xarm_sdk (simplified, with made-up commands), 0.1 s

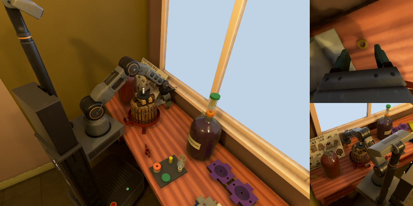R 610 -153 69, 23 -13 -96, -51 -86 0, 65. Base. Camera -303 -705 874, 64 47 -61, 60 -80 2
arm.set_servo_cartesian([610.1, -153.3, 69.2, -179.8, -15.5, -30.7])
arm.set_gripper_position(583)
base.move(0.0, 0.0, 0.0)

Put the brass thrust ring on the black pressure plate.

arm.set_servo_cartesian([611.2, -155.0, 65.1, -179.8, -15.5, -30.7])
base.move(0.1, 0.0, 0.0)
